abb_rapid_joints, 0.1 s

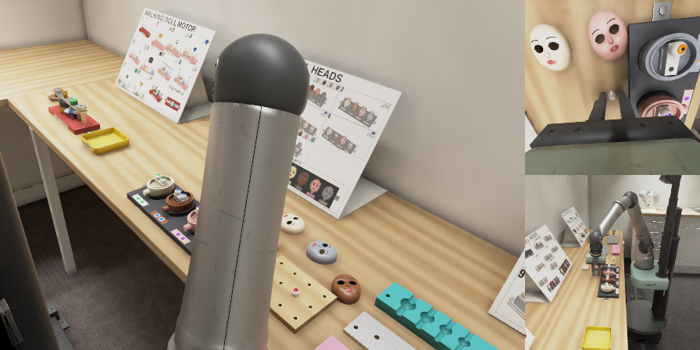R joints -28 22 22 105 -10 55 -35, 377 349 13, 0 0 -100, -100 1 0, 22. Torso joints 325. Base. Camera -97 -204 558, 60 61 -52, 73 -68 5
MoveAbsJ [-28.4,22.2,21.8,104.9,-10.0,54.8,-35.2], vmax, fine, tool0;
g_MoveTo 22.2;
Set_torso [325.3];
Set_base [0.0,0.0,0.0];

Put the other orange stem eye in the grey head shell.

g_MoveTo 0.2;
